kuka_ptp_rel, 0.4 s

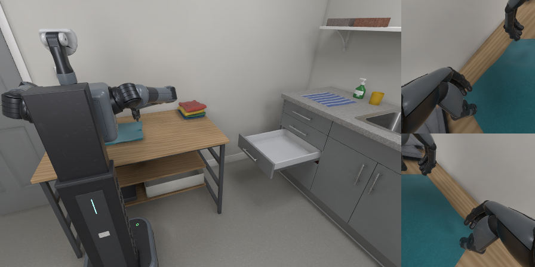R joints 50 63 -71 95 44 -40 50, 655 -238 839, 1 0 -100, 98 20 1, 30, tips 17 24 123, 26 70 125, 6 71 125, -15 71 121. L joints 85 32 -110 80 48 -33 81, 676 -8 835, 1 -1 -100, -95 31 -1, 31, tips 17 -24 123, 26 -71 125, 6 -70 125, -15 -71 121. Torso joints 655. Base. Camera -920 -238 1515, 83 -28 -48, -33 -94 -1

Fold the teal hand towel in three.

R: PTP_REL {A1 4.08, A2 -3.52, A3 -2.68, A4 -6.65, A5 4.88, A6 0.84, A7 -3.82}
R: GRIP(30.4)
L: PTP_REL {A1 0.41, A2 -4.66, A3 -0.67, A4 -8.60, A5 9.51, A6 2.43, A7 -8.25}
L: GRIP(31.1)
